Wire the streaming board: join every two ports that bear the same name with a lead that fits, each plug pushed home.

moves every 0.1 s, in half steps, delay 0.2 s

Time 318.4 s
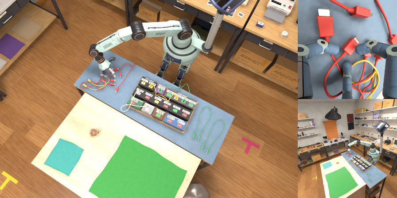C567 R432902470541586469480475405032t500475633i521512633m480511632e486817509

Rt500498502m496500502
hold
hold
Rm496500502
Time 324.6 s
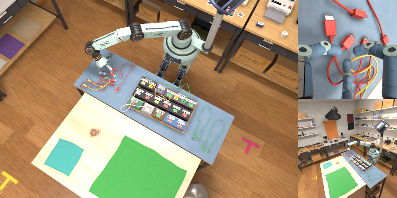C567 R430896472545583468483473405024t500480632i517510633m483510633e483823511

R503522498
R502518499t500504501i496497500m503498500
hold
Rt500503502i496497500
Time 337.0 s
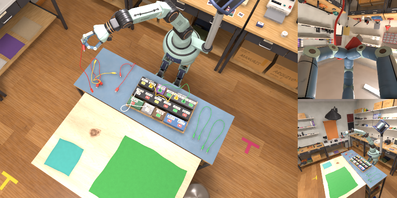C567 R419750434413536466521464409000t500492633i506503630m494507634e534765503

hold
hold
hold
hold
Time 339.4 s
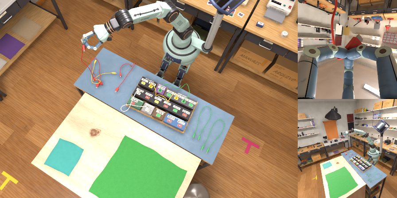C567 R419750434413536466521464409000t500492633i506503630m494507634e534765503

hold
hold
hold
hold
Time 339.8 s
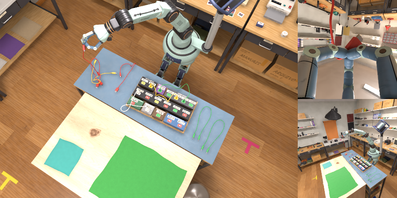C567 R419750434413536466521464409000t500492633i506503630m494507634e534765503

hold
hold
hold
hold
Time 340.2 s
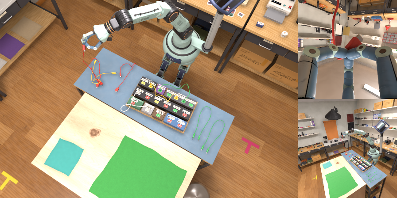C567 R419750434413536466521464409000t500492633i506503630m494507634e534765503

hold
hold
hold
hold
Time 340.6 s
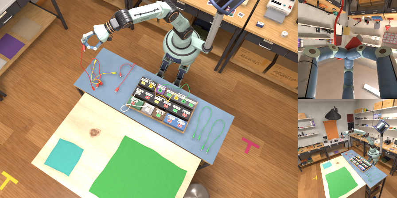C567 R419750434413536466521464409000t500492633i506503630m494507634e534765503

hold
hold
hold
hold
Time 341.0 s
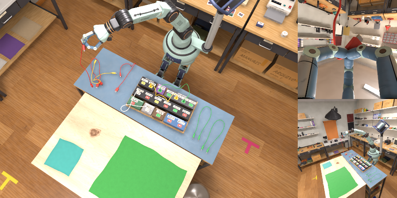C567 R419750434413536466521464409000t500492633i506503630m494507634e534765503

hold
hold
hold
hold
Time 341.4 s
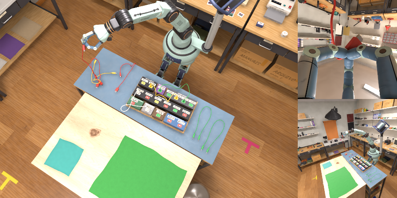C567 R419750434413536466521464409000t500492633i506503630m494507634e534765503

hold
hold
hold
hold
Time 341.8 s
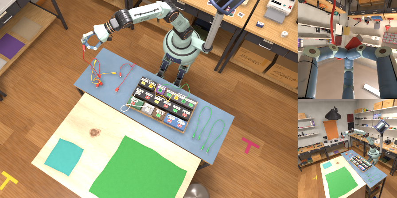C567 R419750434413536466521464409000t500492633i506503630m494507634e534765503

hold
hold
hold
hold
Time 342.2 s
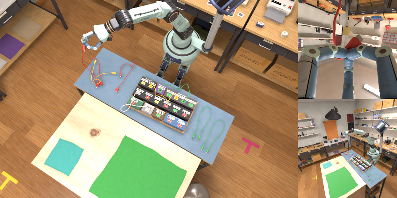C567 R419750434413536466521464409000t500492633i506503630m494507634e534765503

hold
hold
hold
hold
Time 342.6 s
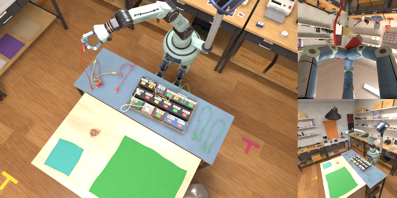C567 R419750434413536466521464409000t500492633i506503630m494507634e534765503

hold
hold
hold
hold
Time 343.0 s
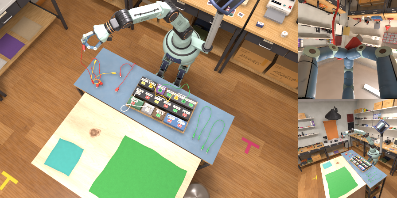C567 R419750434413536466521464409000t500492633i506503630m494507634e534765503

hold
hold
hold
hold
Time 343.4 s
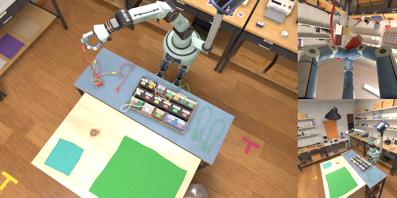C567 R419750434413536466521464409000t500492633i506503630m494507634e534765503

hold
hold
hold
hold
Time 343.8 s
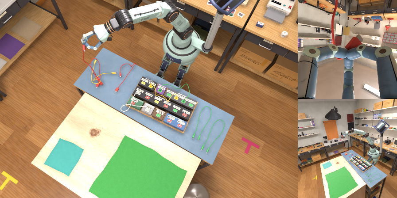C567 R419750434413536466521464409000t500492633i506503630m494507634e534765503

hold
hold
hold
hold
